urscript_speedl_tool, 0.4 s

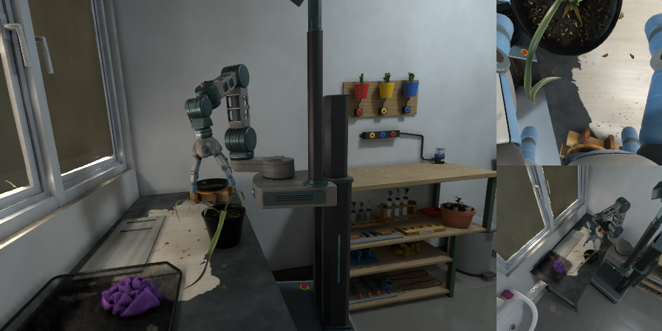R -143 207 899, 9 99 12, -80 0 61, 160, tips 0 -96 157, 95 0 156, 0 96 157, -95 0 157. Base. Camera 424, -1 18 98, 100 5 0

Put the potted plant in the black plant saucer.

speedl(in_tool([0.054, -0.150, -0.006, 0.04, 0.26, 1.02]), a=5)
rq_move(0)
set_thumb([0.000, 0.000, 0.000])
set_index([0.000, 0.000, 0.000])
set_middle([0.000, 0.000, 0.000])
set_ring([0.000, 0.000, 0.000])
set_base([0.000, 0.000, 0.000])
